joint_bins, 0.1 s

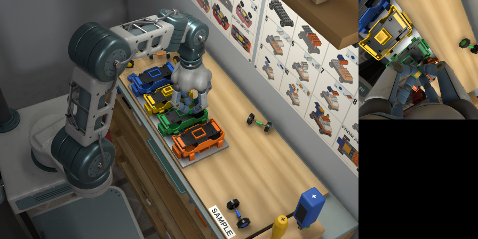R joints 74 -97 13 106 8 62 95, 447 -44 137, 1 -7 -100, 19 -98 7, 14, tips 0 -17 157, 19 0 157, 0 16 157, -22 0 157. Torso joints 545. Base. Camera 51 -813 1135, 26 57 -78, 91 -42 0

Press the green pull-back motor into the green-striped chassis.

126 125 127 129 128 129 139 0 128 128 128 128 128 128 129 128 128 128 128 128 128 128 128 128
